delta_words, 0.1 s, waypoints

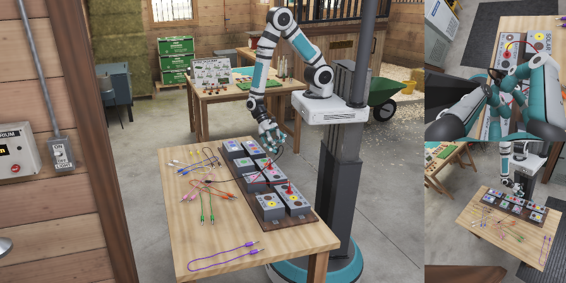R 280 688 1366, 38 72 -58, -68 64 35, 25, tips 0 28 100, 26 -9 109, 16 12 148, -9 11 146, -26 -9 108. Base. Camera 891, -2 42 91, 100 5 0

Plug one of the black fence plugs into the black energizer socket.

R right 2 down 26 away 4 tipnear 5 cw 14 tipright 9 close 15i500500500m492499498r510497496l501500500 B500500500
